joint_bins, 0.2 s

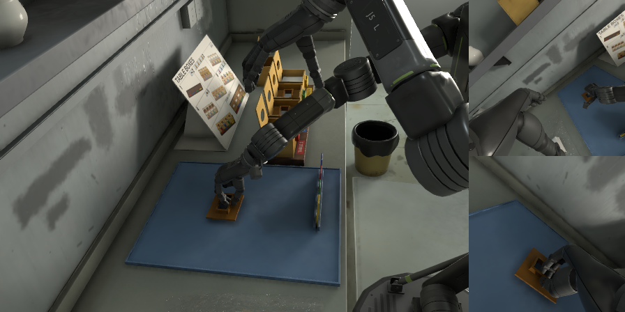R joints 70 -16 -88 34 36 -55 64, 617 125 38, 5 0 -100, 100 3 5, 0, tips 15 39 124, 24 55 125, 6 54 125, -10 42 57, -22 41 52. L joints 109 58 -62 104 84 -104 43, 433 292 472, 0 0 -100, -100 0 0, 96, tips 15 12 123, 21 -106 124, 4 -106 125, -13 -107 122, -28 -104 102. Torso joints 356. Base. Camera 332 990 793, 24 -80 -56, -97 -23 -9

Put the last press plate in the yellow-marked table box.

129 140 128 152 126 117 136 0 127 128 128 128 127 128 128 128 128 127 129 127 128 128 128 128 128 128 128 128 128 128 255 128 128 128 128 128 128 128 128 128 128 128 128 128 128 128 128 128 128 128
